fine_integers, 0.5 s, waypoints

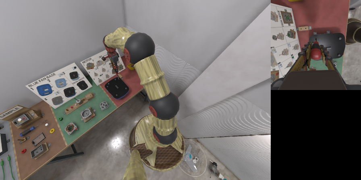R 679 151 1046, 0 0 -100, -94 -33 0, 28. Camera 41 172 1704, 47 -16 -87, -32 -95 0
67899,15050,104557,-25598,18150,10,2783

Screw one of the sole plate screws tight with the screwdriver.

67456,14988,104157,-10943,29383,-36,0
